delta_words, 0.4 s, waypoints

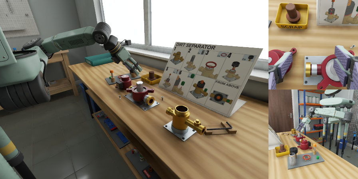R -21 228 702, 49 80 34, 58 -1 -82, 77. Base. Camera 390, -3 45 89, 100 7 0

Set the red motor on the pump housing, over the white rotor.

R left 40 down 10 away 100 tipaway 1 cw 3 tipright 1 open 20 B500500500
